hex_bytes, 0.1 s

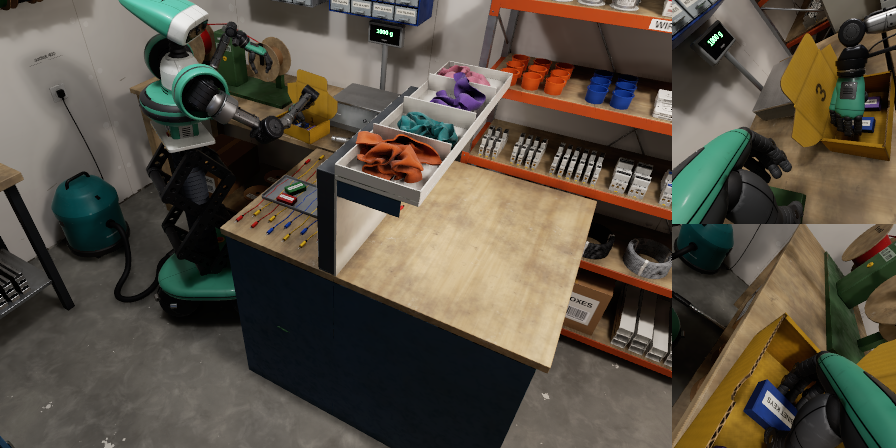R -169 1095 2101, 13 98 13, -76 1 65, 35, tips 15 20 124, 21 70 125, 4 71 125, -12 66 121, -27 67 109. L -343 882 2231, 7 100 1, -99 7 -12, 35, tips 15 -22 124, 21 -71 126, 4 -72 125, -12 -72 121, -27 -74 109. Base. Camera 1982, 1 63 78, 100 -1 0

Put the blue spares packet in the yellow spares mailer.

800800800800800800C8D8037BD80D8018348057FE8207FF800800800800800800800800800800800800A31800800800800800800800800800800800800800800800800800800
